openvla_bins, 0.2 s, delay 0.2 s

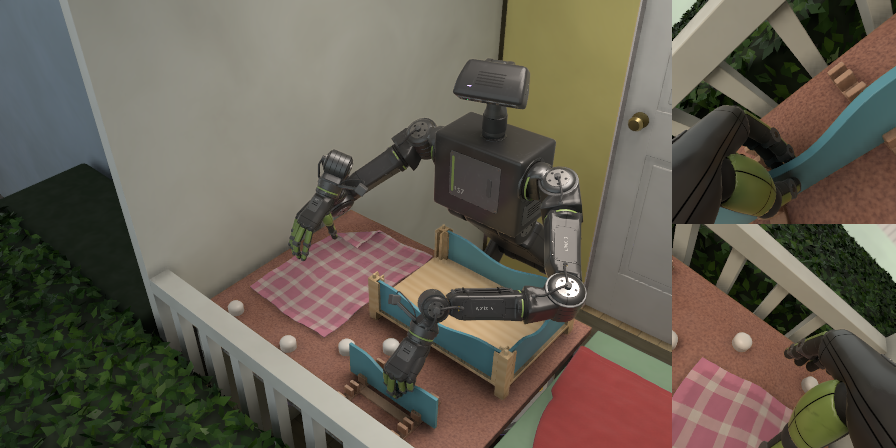R -46 57 1763, 6 81 58, -71 44 -54, 96, tips 15 -12 123, 21 106 124, 4 106 125, -13 107 122, -28 104 102. L 148 383 1556, 7 82 57, 70 -44 55, 4, tips 15 -37 124, 23 -55 125, 6 -55 125, -10 -41 59, -21 -40 54. Base. Camera 1281, -6 -81 -58

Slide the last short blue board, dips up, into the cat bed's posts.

128 128 128 128 128 128 255 128 128 128 128 128 128 128 128 128 128 128 128 128 128 128 127 116 119 128 128 128 0 128 128 128 128 128 128 128 128 128 128 128 128 128 127 127 128 128 128
